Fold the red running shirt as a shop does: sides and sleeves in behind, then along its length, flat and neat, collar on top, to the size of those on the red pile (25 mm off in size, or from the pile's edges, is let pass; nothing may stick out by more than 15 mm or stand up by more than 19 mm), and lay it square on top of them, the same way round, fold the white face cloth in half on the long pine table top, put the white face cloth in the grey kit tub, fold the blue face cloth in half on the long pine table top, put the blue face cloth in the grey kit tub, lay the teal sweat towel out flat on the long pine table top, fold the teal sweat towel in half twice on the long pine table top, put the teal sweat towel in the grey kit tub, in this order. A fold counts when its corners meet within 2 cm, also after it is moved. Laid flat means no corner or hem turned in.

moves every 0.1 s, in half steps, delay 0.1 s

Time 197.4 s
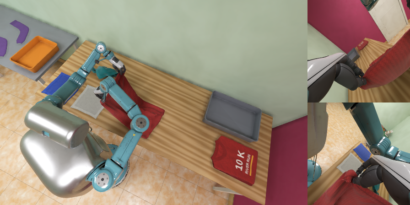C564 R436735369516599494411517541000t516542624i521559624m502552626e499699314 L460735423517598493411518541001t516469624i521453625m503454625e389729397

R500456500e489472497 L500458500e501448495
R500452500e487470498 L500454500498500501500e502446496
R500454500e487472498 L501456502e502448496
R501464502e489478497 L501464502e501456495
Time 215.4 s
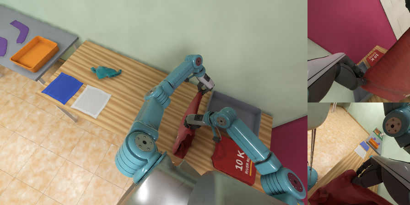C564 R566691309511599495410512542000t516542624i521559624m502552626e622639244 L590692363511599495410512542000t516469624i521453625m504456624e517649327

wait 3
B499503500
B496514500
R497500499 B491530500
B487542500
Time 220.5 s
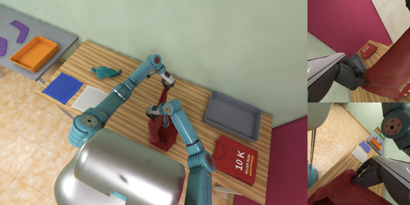C564 R517719332511599495410512542000t516542624i521559624m502552626e569678263 L540719386511599495410512542000t516469624i521453625m504456624e474679347

hold
L509500495
hold
hold
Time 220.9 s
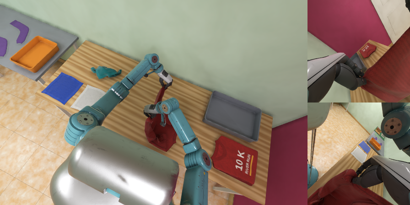C564 R516719333511599495410512542000t516542624i521559624m502552626e565678266 L539719387510599495410512542000t516469624i521453625m504456624e469679349

hold
hold
hold
hold
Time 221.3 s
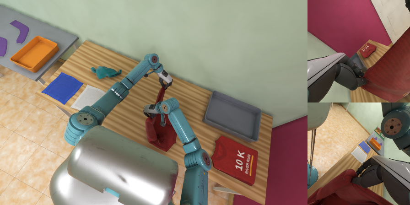C564 R515719333511599495410512542000t516542624i521559624m502552626e565678265 L539719387511599495410512542000t516469624i521453625m504456624e469679349

hold
hold
hold
R500502500 L500502500
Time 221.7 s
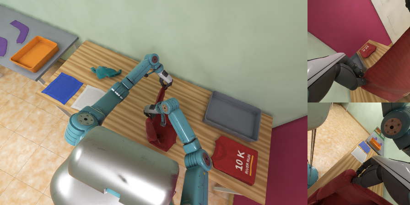C564 R515719333511599495410512542000t516542624i521559624m502552626e565678265 L539719387511599495410512542000t516469624i521453625m504456624e469679349

R502510499e497514499 L502510499e502512499
R500524500e495534499 L500524500e502528499
R500540500e492550498 L500540500e502542499
R500550500e492554498 L500552500e502546499
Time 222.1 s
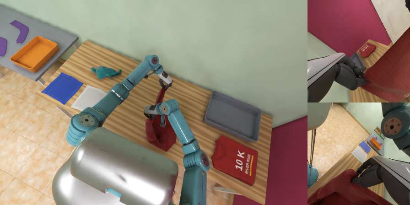C564 R515723333511599495410512542000t516542624i521559624m502552626e564681265 L539723387511599495410512542000t516469624i521453625m504456624e469682349

R500554500e493552497 L500554500e503546498
R500548500e495548499 L500546500e502544499
R500540500e497546499 L500540500e500544500
R500540500e498546501 L500540500e500544500
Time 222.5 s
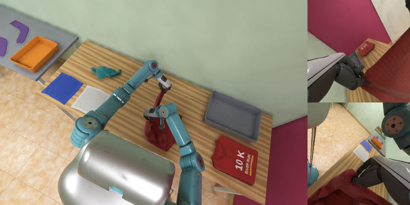C564 R515732333511599495410512542000t516542624i521559624m502552626e563692265 L539732387510599495410512542000t516469624i521453625m504456624e470691348

R500542500e497546499 L500542500e500544500
R500540500e497546499 L500540500e500544500
R500540500e498546501 L500540500e500544500
R500536500e498546501 L500538500e501544502
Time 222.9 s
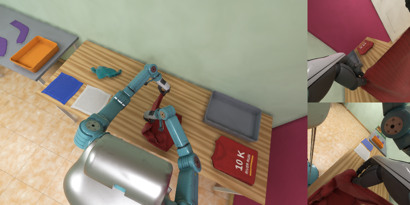C564 R515741333511599495410512542000t516542624i521559624m502552626e562702265 L539741387511599495410512542000t516469624i521453625m504456624e470701348

R500526500e499540503 L500526500e499542503
Re499524503 L500510500
hold
hold
